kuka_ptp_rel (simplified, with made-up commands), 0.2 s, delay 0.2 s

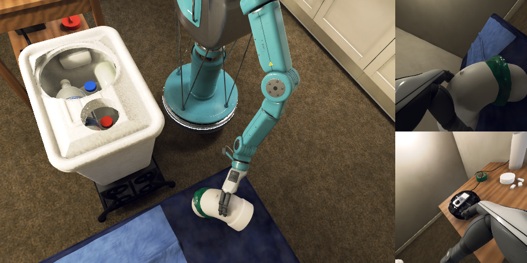R joints 2 55 48 125 72 -86 92, 455 -437 633, 53 67 -52, 56 -74 -38, 96, tips 15 -12 123, 21 106 124, 4 106 125. L joints 2 55 -53 54 128 41 -40, 274 662 130, 8 46 -88, -83 -46 -32, 96, tips 13 27 114, 19 -123 113, 2 -120 117. Torso joints 227. Camera 583 757 1135, -30 -36 -88, -87 47 10

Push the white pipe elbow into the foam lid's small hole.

L: PTP_REL {A1 0.99, A2 0.16, A3 0.02, A4 2.79, A5 5.82, A6 2.19, A7 -9.15}
